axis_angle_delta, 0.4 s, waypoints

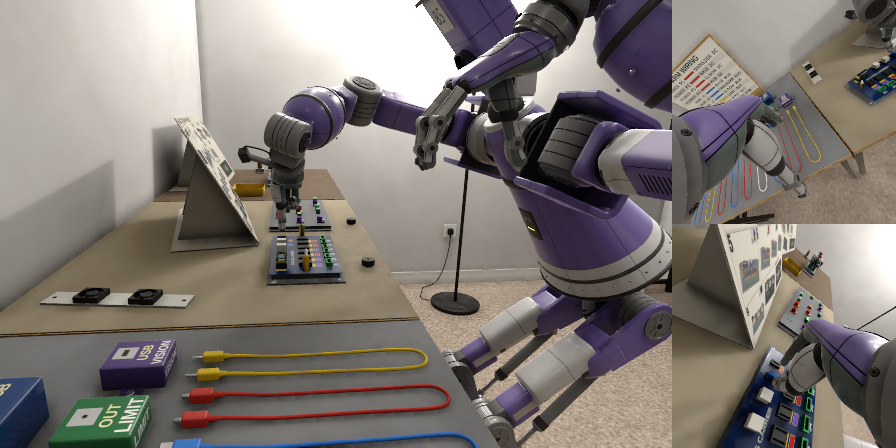R 576 -65 67, 0 0 -100, 0 -100 0, 11, tips 15 28 124, 15 65 125, 6 44 75, -10 40 66. L 348 367 259, 0 0 -100, -100 0 0, 96, tips 15 12 123, 21 -106 124, 4 -106 125, -13 -107 122. Base. Camera 567 865 317, -11 -96 -26, -99 11 1

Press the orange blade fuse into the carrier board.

right position: -0.3 -1.8 2.1; gripper: 0.7; thumb: 0.0 0.3 0.0; index: 0.0 -0.2 0.0; middle: 0.0 0.0 -0.1; ring: 0.0 -0.1 0.0
left position: 0.0 0.0 0.0; thumb: 0.0 0.0 0.0; middle: 0.0 0.0 0.0
base: 0.0 0.0 0.0
